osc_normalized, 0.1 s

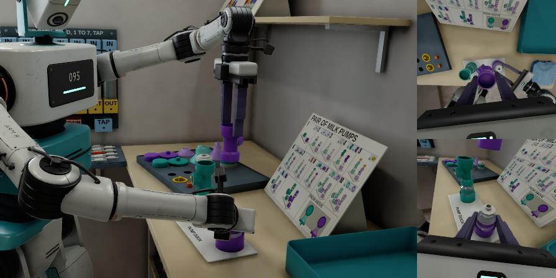R 542 19 63, -5 86 -50, 100 6 0, 53. L 519 90 285, 0 0 -100, 65 -76 0, 50. Base. Camera 714 -959 529, -23 94 -25, 97 24 3

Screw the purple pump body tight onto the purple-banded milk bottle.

[0.000, 0.000, 0.000, 0.000, 0.000, 0.000, 0.33, 0.034, -0.102, -0.050, 0.002, 0.006, 0.098, 0.37, 0.000, 0.000, 0.000]
